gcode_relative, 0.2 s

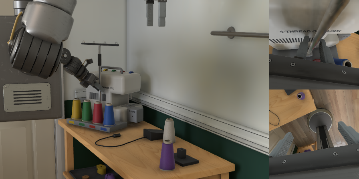R 456 27 539, 0 0 -100, 0 -100 0, 110. L 417 810 194, 71 29 -65, 38 -93 0, 26. Base. Camera 39 -1218 544, 26 95 -17, 96 -27 0

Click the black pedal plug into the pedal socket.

T2 G91 G1 X-13.5 Y-7.0 Z11.0 A0.1 B0.3 C0.0 S26.4
